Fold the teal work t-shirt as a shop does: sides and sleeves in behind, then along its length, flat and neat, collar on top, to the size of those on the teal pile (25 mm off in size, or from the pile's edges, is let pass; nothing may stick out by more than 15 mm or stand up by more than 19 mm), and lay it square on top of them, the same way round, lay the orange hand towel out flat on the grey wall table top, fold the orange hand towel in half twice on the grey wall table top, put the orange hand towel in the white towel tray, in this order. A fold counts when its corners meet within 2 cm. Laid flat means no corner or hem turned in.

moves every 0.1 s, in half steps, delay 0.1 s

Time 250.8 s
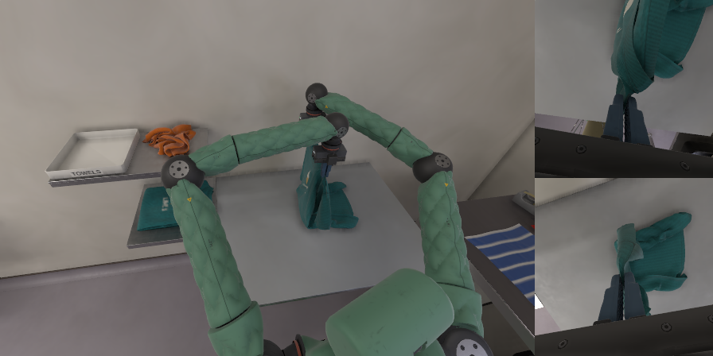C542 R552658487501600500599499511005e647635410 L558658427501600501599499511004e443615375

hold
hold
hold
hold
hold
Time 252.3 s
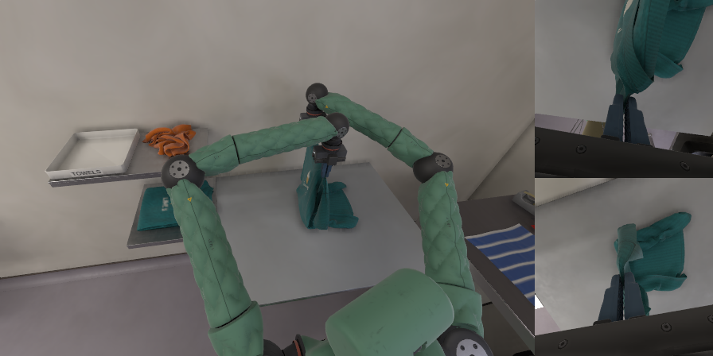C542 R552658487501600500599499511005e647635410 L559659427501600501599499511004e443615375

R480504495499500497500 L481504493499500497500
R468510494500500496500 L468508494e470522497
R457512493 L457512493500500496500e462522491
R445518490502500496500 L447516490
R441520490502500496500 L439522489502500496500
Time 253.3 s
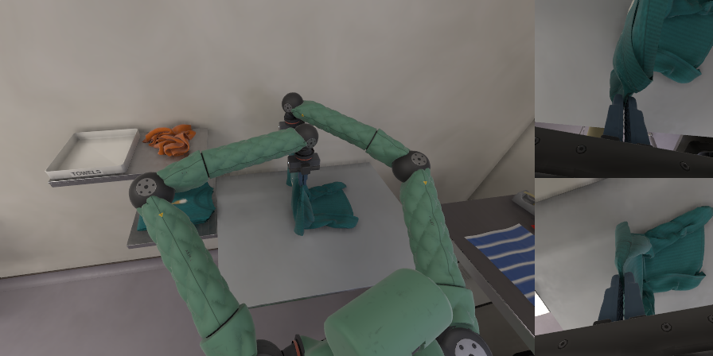C542 R528669485507600500599493511005e625636413 L535669424507600501599493511004e418627364

R444536491502500496500 L444534491
R445536490502500496500 L444538491501500498500
R449536491502500496500 L447538490499500497500e456540477
R447540490502500496500 L447540490500500496500e456540472
R450542489500500496500 L449540491
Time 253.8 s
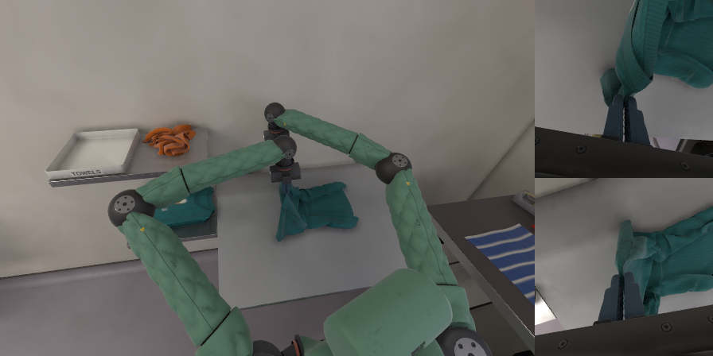C542 R513679483511599501599489511005e612641414 L519679422511599501599489511004e404636356

R451544490 L451544490502500496500
R451544492502500496500 L451544490
R452548493 L453546491500500496500
R455546492502500496500 L455546492500500496500e464540472
R458550491 L455550492
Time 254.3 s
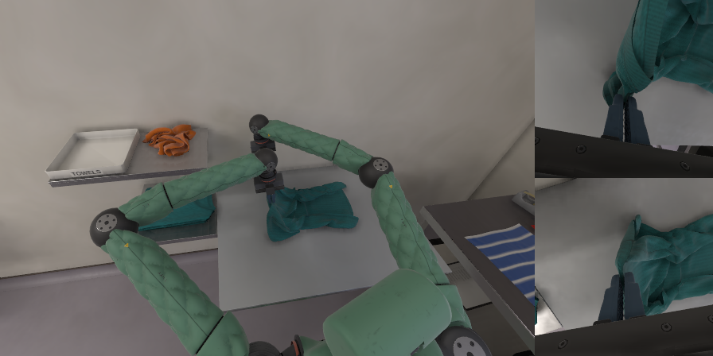C542 R499692481514599501598486511005e599647415 L506692420515599502598485511004e393647347

R458548491502500496500 L458550491501500498500
R460552492502500496500 L461552493500500496500
R460554492502500496500 L461554493500500496500
R463556494502500496500 L462554491502500496500e475538473
R466556493 L464556492502500496500e479536475
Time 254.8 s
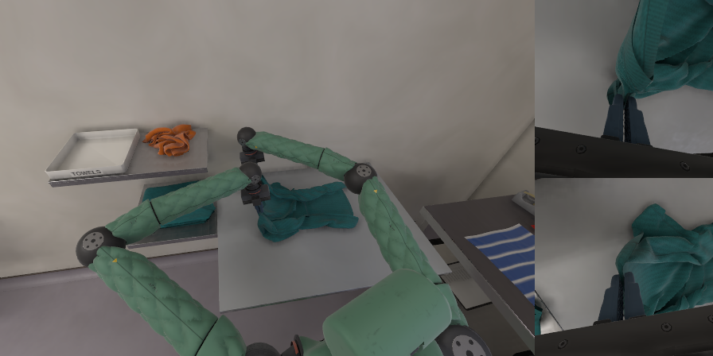C542 R488706480518598502598482511005e587654414 L494706419518598502598482511004e385657339

R469554492502500496500 L468554494e478538476
R470554493 L468556494499500497500e481542480
R468560494500500496500 L469560492499500497500e482538478
R469560494 L468560494502500496500e482536476
R470560493502500496500 L472558493502500496500
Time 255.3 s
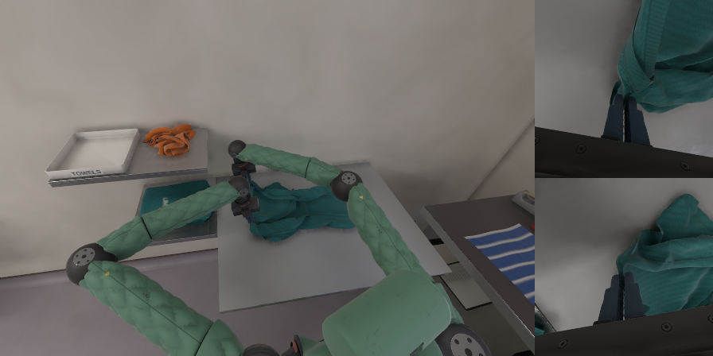C542 R478722478521598502597479511005e576664413 L485722417521598502597479511004e379665332

R475558493 L474560494
R480552495501500498500 L478552494501500498500
R485544495501500498500 L482542496501500498500
R488530497 L488530497501500498500
R491520496 L493520497
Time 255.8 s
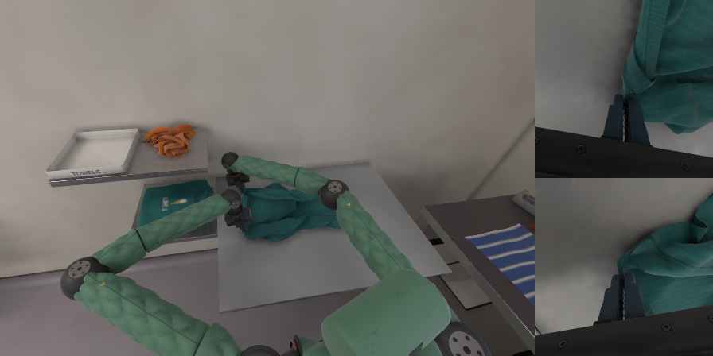C542 R472737477523597502597476510005e568671411 L478737417523597503597477510004e376672327

R497510496 L497510496
hold
hold
hold
hold
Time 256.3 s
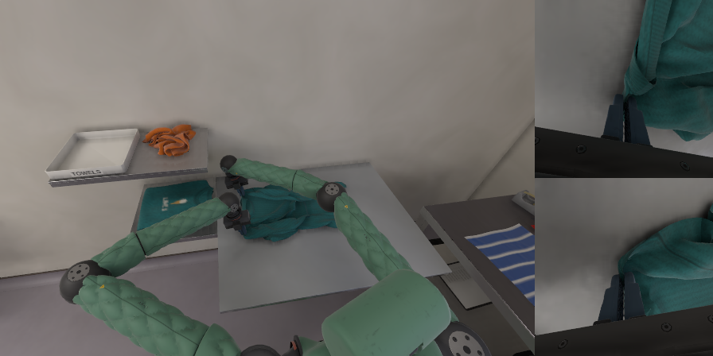C542 R471739477523597502597476510005e567672411 L478739416524597503597476510004e376673326

hold
L503498499
R505498498
hold
L503496499
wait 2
R497496496500500500510 L496498498499500502510e502500505
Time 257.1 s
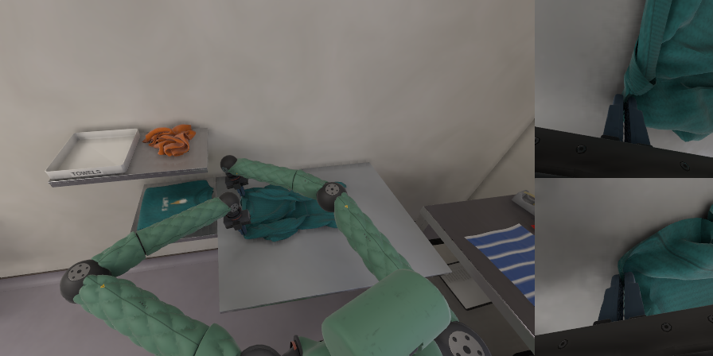C542 R471739477523597502597476510005e568672411 L478739417524597503597476510004e376673326

R493496497501500503519 L493498497498500504519e504496506
R491498496499500506500 L490496498499500506500
R493498497498500508500 L491498496500500509500
R493496497499500511500 L493496497500500509500
R493498497499500511500 L493498497499500511500
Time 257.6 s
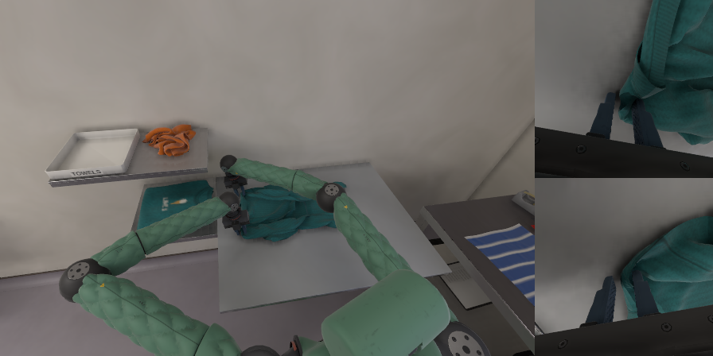C542 R468739477518598502598482511024e568673411 L475739416518598502598482511023e376671327

R485498495498500513500 L484498497498500513500
R472500493498500514500 L473500496498500514500
R464500492499500515500 L463498494498500514500
R461498493499500515500 L461496493498500514500
R468490494499500515500 L466492493498500514500
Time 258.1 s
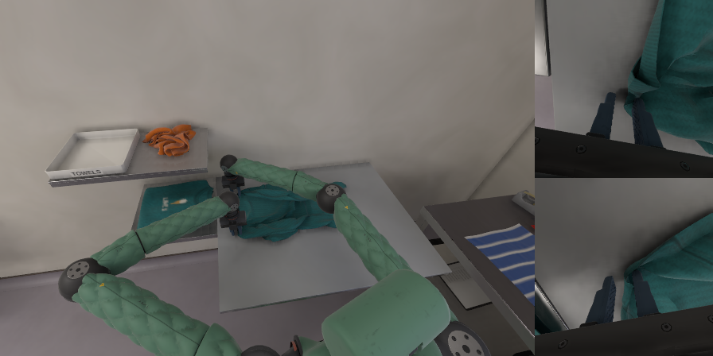C542 R461740476506600500599494511024e567675411 L467739416506600501599494511023e376670326

R474484494499500515500 L472486493499500515500e503490504
R484472497498500514500 L484474497499500515500e507484512
R493466497498500513500 L495464497498500514500e509482518
R501472498500500509500 L499474497
hold
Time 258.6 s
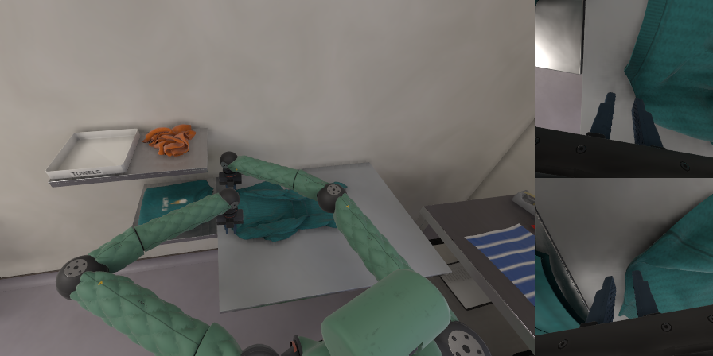C542 R456734476495600499599505511024e569674412 L463734415495600499599505511023e377666327

L501496498
hold
L503496499
L504494500502500501500
R506486496 L504486500
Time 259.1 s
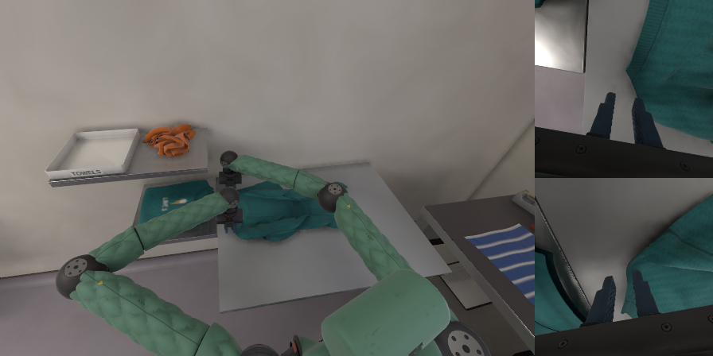C542 R456734476495600499599505511024e569674412 L463734415495600500599505511023e377666327

R508476497501500503500 L505478503501500503500
R517466497503500504500 L513466506503500504500
R529460496503500504500 L523458513503500504500
R542450495505500504500 L533450518505500504500
R553446496505500504500 L543448522505500504500e529474547
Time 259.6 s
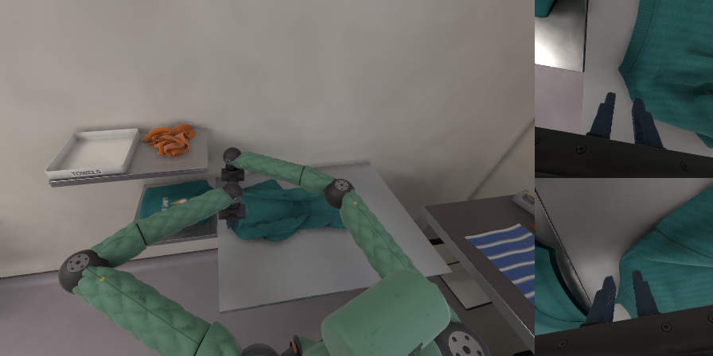C542 R461726475492600502599507511024e579669414 L467726418492600502599507511023e379663331

R562448496507500503500 L554450526507502503500e532470550
R565456493510500502500 L561456526510502502500e533474551
R567462494510502502500 L565462526513500502500e533480551
R570466493508502502500 L569466526511500501500e538480556
R571470496508500502500 L569470526508500502500
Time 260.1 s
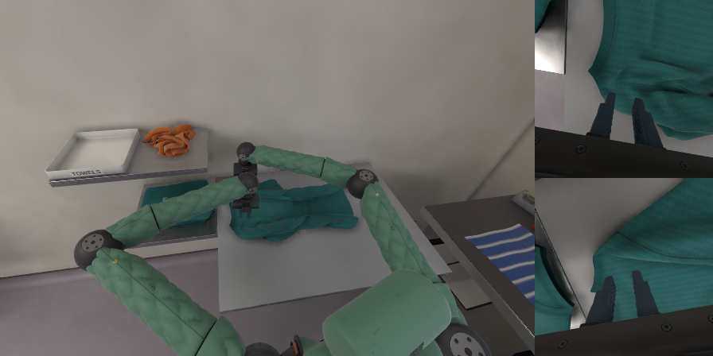C542 R478715474490599510599509511024e600660418 L482715425490599510599509511023e388654343

R570472493506500501500 L569472526508500502500
R561476493504500500500 L562476523508502502500
R552478493504500500500 L551480518506502501500
R537484496504500500500 L539486512504500500500e527492533
R529488496 L530488507e521494525
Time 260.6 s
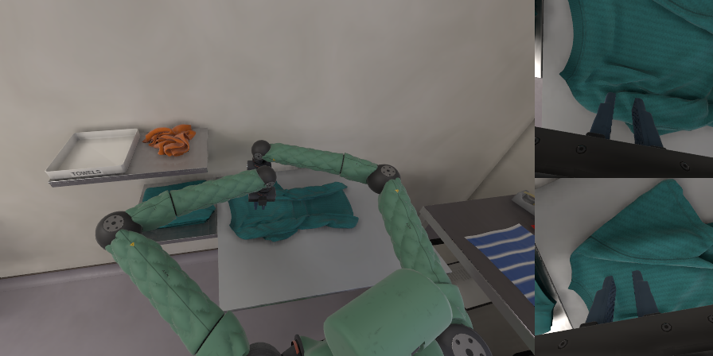C542 R492710473489598516599509511024e617656419 L497710431489598516599509511023e397650354

R517492497 L516492503e512502517
Le506506510
hold
L503496499
hold
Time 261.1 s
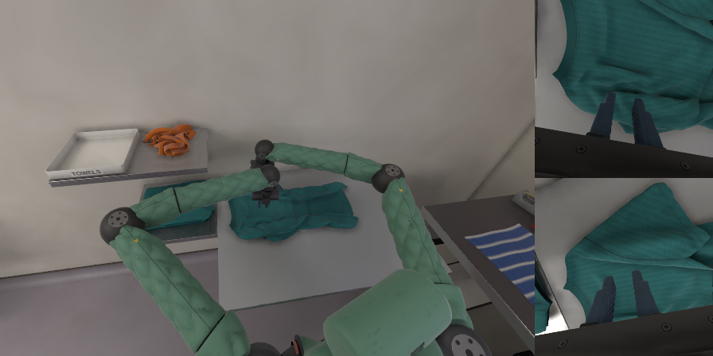C542 R494710473490598516599509511024e619655419 L499710432489598516599509511023e398649355

hold
R504496497 L501494498
R502488496e488496501 L501488498e502498505
R501476498e488484501 L503476499e501486507
R501464498e488476503 L504464497e503476508
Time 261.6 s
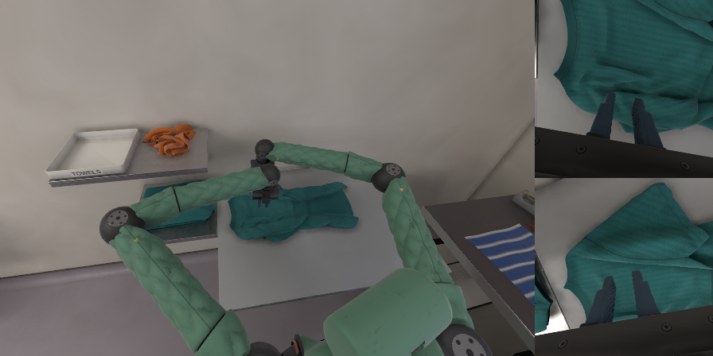C542 R494707473489598516599509511024e619652419 L499707432489598516599509511023e398646355

R504456497e488472503 L504456497e502468505
R504446497e488468501 L504448497e502462505
R504440497e486464502 L504442497e502460505
R503444499e486464502 L501442498e502460505
R501450498e486466502 L501448498e502462505
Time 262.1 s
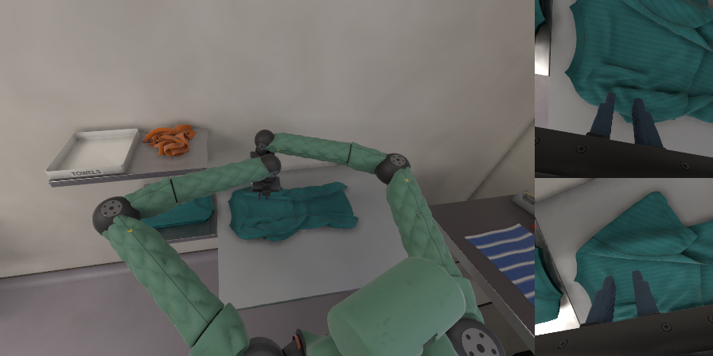C542 R494694473490598516599509511024e619640418 L499694432489598516599509511023e398635355

R501454498e486470502 L503456499e504464506
R503454499e488472503 L503456499e503466508
R504456497e488472503 L504456497e503466508
R504454497e488468503 L504452497e502464505
R502456496e486472502 L504456497e504466506
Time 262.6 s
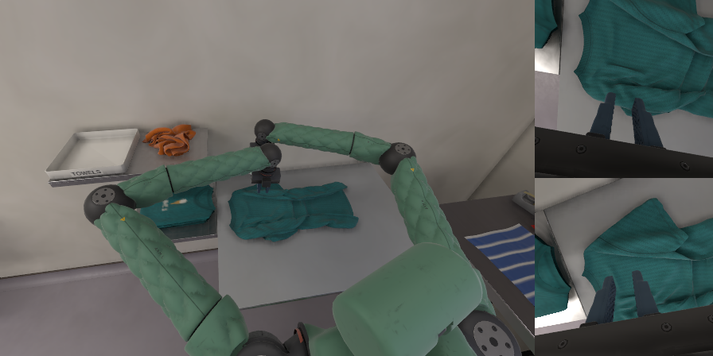C542 R494683473490598516599509511024e619629418 L499683432489598516599509511023e398623355

R501458498e486474502 L503458499e501470507
R501456498e485472504 L503458499e503468508
R503454499e488470503 L501456498e501464507
R504450497e488468503 L504450497e502462505
R504452497e486470502 L504452497e504464506
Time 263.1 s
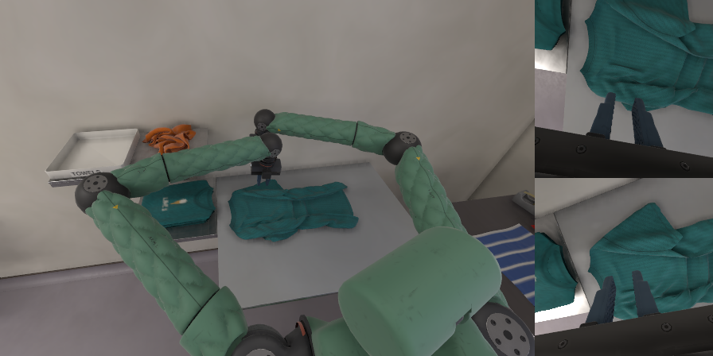C542 R494672473490598516599509511024e619618418 L499672432489598516599509511023e398612355

R504456497e486472502 L504456497e503468508
R504458497e485474504 L503458499e503468508
R501454498e485470504 L503454499e503466508
R501458498e485470504 L504458497e503464508
R502468496e485478504 L502468496e501470507
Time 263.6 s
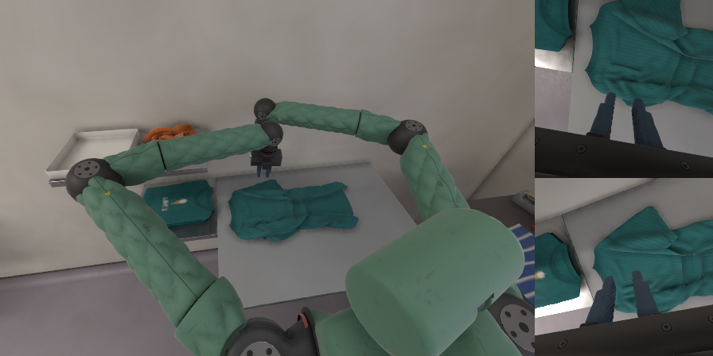C542 R494662473490598516599509511024e619607419 L499661432489598516599509511023e398601355

R504482497e488492503 L502482496e503486508
Re486508502 L504492497
R503496499 L503496499
hold
hold
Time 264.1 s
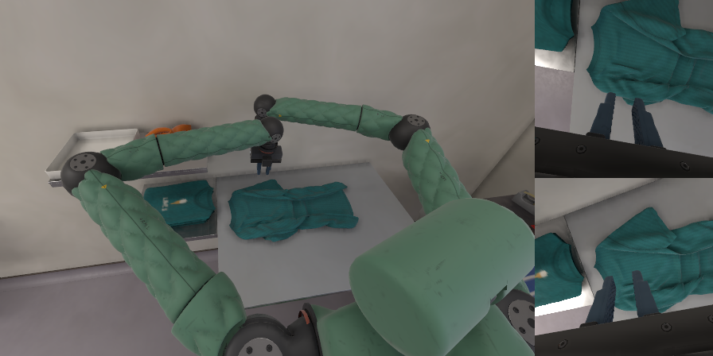C542 R494660474490598516599509511024e619605419 L499660432489598516599509511023e398599355

hold
B500497500
B500486500
B500471500
B500459501
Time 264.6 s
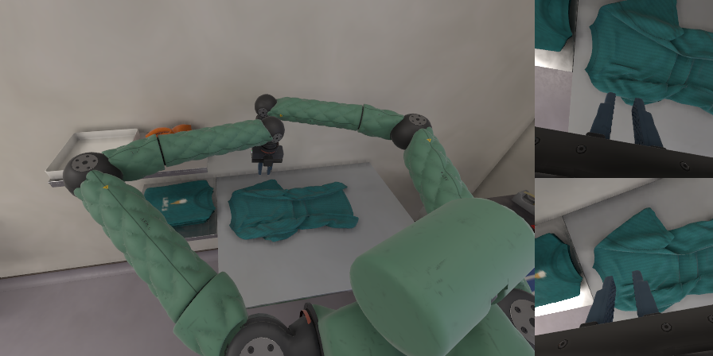C542 R499660474490598516599508511024e626604419 L503660432490598516599508511023e405599357

R519492498501502503500 B501453501
B501457501
R499496497 B501471500
B500486499
hold
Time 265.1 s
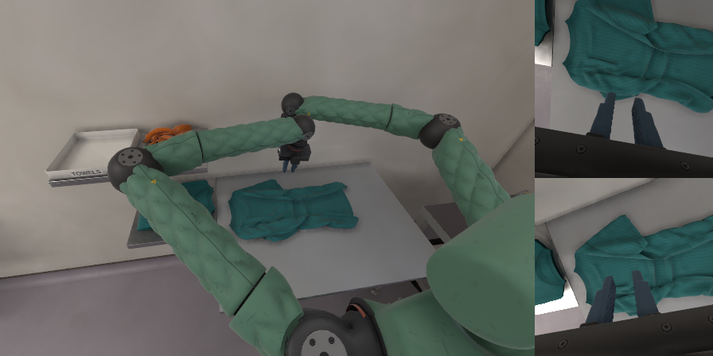C542 R520659476488598516599510511024e641604421 L524659434488598516599510511023e420599357

hold
hold
hold
hold
hold
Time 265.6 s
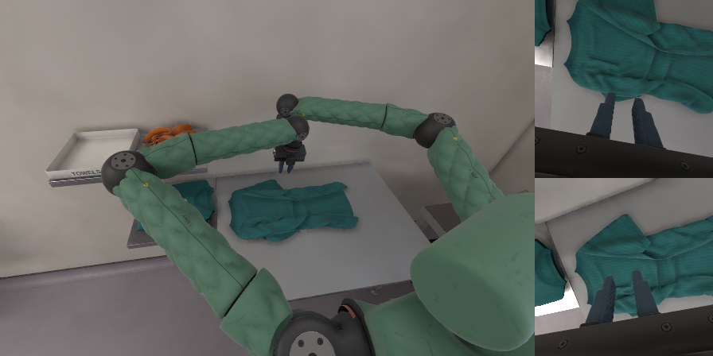C542 R518660476489598516599509510024e643604421 L522659434489598516599509511023e421598358

hold
hold
hold
R513504500500496500500 L512504497500496500500
R531510504500490500500 L530510497500490500500
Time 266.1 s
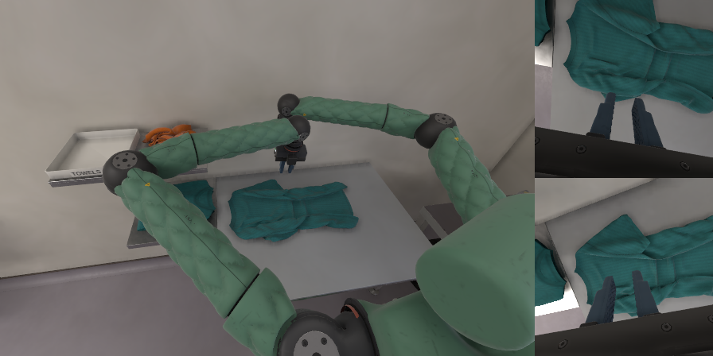C542 R517660476490598516599509512024e642605421 L521660434489598516599509512023e421599358

R549518508499484497500 L546518497499484497500
R557524509498478495503 L553526496498478495503
R566534511498470495500 L562536496498472495500e539514549
R573540515498466495500 L569540495498468495500e549512556
R579542515498466495500 L573542495499466493500e554518559
